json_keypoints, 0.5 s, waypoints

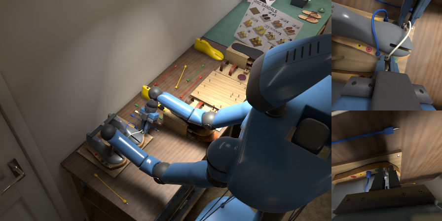R 635 13 876, -2 50 -86, -100 0 3, 16. L 659 134 875, 3 -47 -88, -100 -8 1, 16. Base. Camera -126 833 2285, 40 -53 -75, -80 -60 0
{"right": {"points": [637.4, -47.6, 980.3, 652.4, 12.5, 876.0, 616.8, 12.5, 876.9]}, "left": {"points": [655.3, 190.1, 981.5, 641.0, 132.9, 875.5, 676.4, 135.6, 875.2]}, "base": [0.0, 0.0, 0.000]}

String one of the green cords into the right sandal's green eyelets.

{"right": {"points": [594.0, -44.9, 1052.8, 638.5, -18.5, 943.1, 603.9, -19.5, 934.6]}, "left": {"points": [631.7, 218.5, 1035.6, 632.0, 166.0, 926.2, 667.2, 167.8, 931.2]}, "base": [-0.1, 0.1, 0.000]}
